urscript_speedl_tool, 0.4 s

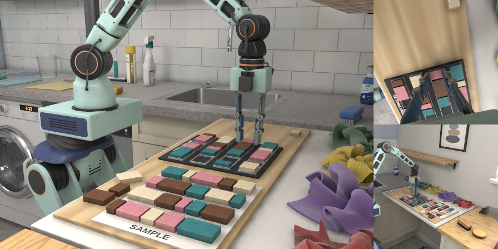R 167 283 927, 0 100 0, 88 0 -47, 35. Base. Camera 325, 0 26 96, 100 0 0

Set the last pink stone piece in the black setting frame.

speedl(in_tool([0.000, 0.000, 0.000, 0.00, 0.00, 0.00]), a=5)
rq_move(168)
set_base([0.000, 0.000, 0.000])
